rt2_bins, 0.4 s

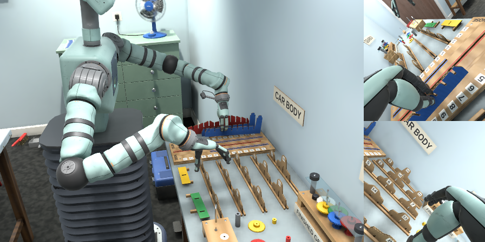R 403 -392 147, 21 2 -98, 98 8 21, 81, tips 13 -10 103, 18 89 104, 3 90 105. L 516 23 56, 1 -2 -100, -8 100 -2, 0, tips 13 -33 105, 18 -45 105, 4 -45 106. Base. Camera 265 -1309 751, 5 90 -43, 100 -8 -5

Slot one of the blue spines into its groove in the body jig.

0 128 128 127 128 128 128 0 128 128 128 128 128 128 128 128 128 133 73 128 125 126 129 255 128 128 128 128 128 128 128 128 128 128 128 128
